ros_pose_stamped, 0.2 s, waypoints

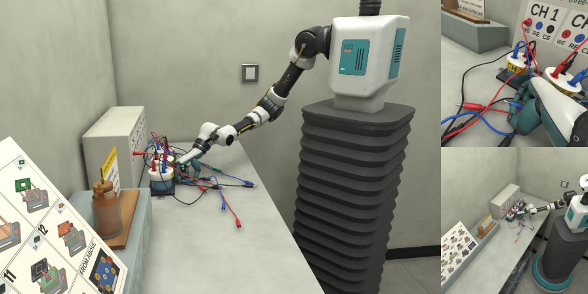R 436 -413 -2, 27 31 -91, 88 -47 10, 0, tips 19 36 106, 18 56 109, 7 45 63, -10 42 56, -22 42 51. Base. Camera 1129 409 512, -69 -65 -33, -68 73 0
pose: {position: {x: 0.4359, y: -0.4132, z: -0.0019}, orientation: {x: -0.833, y: -0.511, z: -0.203, w: 0.062}}
gripper: {position: 0.0000}
thumb: {thumb_x: 0.0190, thumb_y: 0.0357, thumb_z: 0.1063}
index: {index_x: 0.0184, index_y: 0.0562, index_z: 0.1088}
middle: {middle_x: 0.0067, middle_y: 0.0450, middle_z: 0.0629}
ring: {ring_x: -0.0104, ring_y: 0.0422, ring_z: 0.0559}
little: {little_x: -0.0220, little_y: 0.0419, little_z: 0.0505}
base: {forward: 0.0000, left: 0.0000, turn_left: 0.000}

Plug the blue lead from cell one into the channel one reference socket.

pose: {position: {x: 0.4356, y: -0.4128, z: 0.0023}, orientation: {x: -0.834, y: -0.510, z: -0.204, w: 0.064}}
thumb: {thumb_x: 0.0210, thumb_y: 0.0606, thumb_z: 0.0892}
index: {index_x: 0.0246, index_y: 0.0324, index_z: 0.0905}
middle: {middle_x: 0.0067, middle_y: 0.0451, middle_z: 0.0629}
ring: {ring_x: -0.0107, ring_y: 0.0425, ring_z: 0.0556}
little: {little_x: -0.0216, little_y: 0.0419, little_z: 0.0503}
base: {forward: 0.0000, left: -0.0001, turn_left: 0.000}
